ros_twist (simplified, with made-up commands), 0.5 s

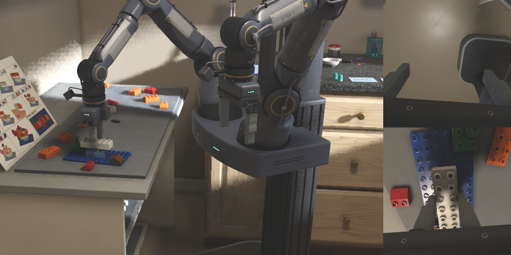R 519 -96 68, 0 0 -100, -61 -79 0, 30. L 301 391 241, 0 0 -100, 0 -100 0, 110. Base. Camera 834 1307 632, -39 -85 -34, -91 41 1

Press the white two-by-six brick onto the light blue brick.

right_twist: {linear: {x: -0.001, y: -0.001, z: -0.014}, angular: {x: 0.00, y: 0.00, z: 0.02}}
right_gripper: {position: 0.000}
left_twist: {linear: {x: 0.000, y: 0.000, z: 0.000}, angular: {x: 0.00, y: 0.00, z: 0.00}}
left_gripper: {position: 0.110}
cmd_vel: {linear: {x: 0.000, y: 0.000}, angular: {z: 0.000}}
